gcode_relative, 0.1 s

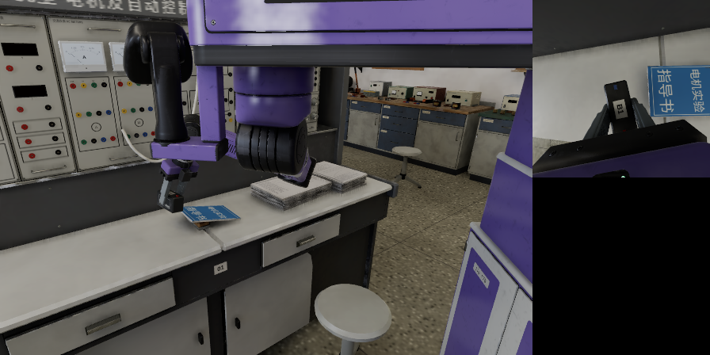R 692 -298 141, 39 -6 -92, -54 -83 -17, 43. Camera 222 626 582, 15 -93 -35, -99 -16 0

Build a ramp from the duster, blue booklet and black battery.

G91 G1 X-13.0 Y-20.8 Z0.4 A0.4 B-0.2 C-1.1 S32.7
